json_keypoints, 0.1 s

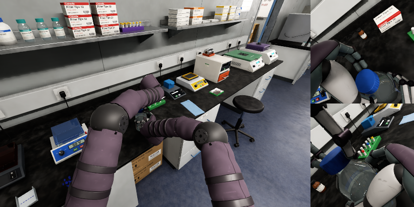R 775 191 91, 51 79 -34, 84 -54 0, 68, tips 15 -1 140, 21 81 141, 4 83 141, -12 85 136, -28 80 121. L 770 187 173, 0 0 -100, -59 -81 0, 60, tips 15 -4 140, 24 -80 141, 6 -79 140, -9 -32 70, -23 -32 62. Camera 62 10 723, 81 9 -58, 11 -99 0
{"right": {"points": [713.2, 95.7, 131.1, 737.5, 214.5, 90.5, 811.6, 166.6, 90.6], "thumb": [15.0, -1.3, 139.9], "index": [20.9, 81.1, 140.6], "middle": [4.4, 82.8, 140.6], "ring": [-12.2, 85.1, 135.9], "little": [-27.6, 79.9, 120.6]}, "left": {"points": [769.0, 187.2, 293.1, 746.0, 154.4, 173.1, 793.1, 219.3, 173.1], "thumb": [14.8, -4.3, 139.8], "index": [23.8, -79.6, 140.8], "middle": [6.3, -79.3, 140.5], "ring": [-9.2, -31.9, 69.8], "little": [-22.5, -32.1, 62.0]}}

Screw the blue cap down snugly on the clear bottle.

{"right": {"points": [713.2, 96.1, 130.8, 743.7, 210.9, 90.4, 805.5, 171.0, 90.5], "thumb": [13.4, 27.7, 137.9], "index": [20.2, 64.6, 137.7], "middle": [4.0, 72.3, 138.6], "ring": [-12.5, 80.3, 135.1], "little": [-27.8, 77.1, 120.7]}, "left": {"points": [768.8, 185.2, 292.9, 758.0, 147.4, 172.7, 780.1, 224.6, 173.2], "thumb": [14.8, -4.2, 139.8], "middle": [6.2, -80.0, 140.3], "ring": [-9.2, -31.9, 69.9], "little": [-22.5, -32.5, 61.4]}}
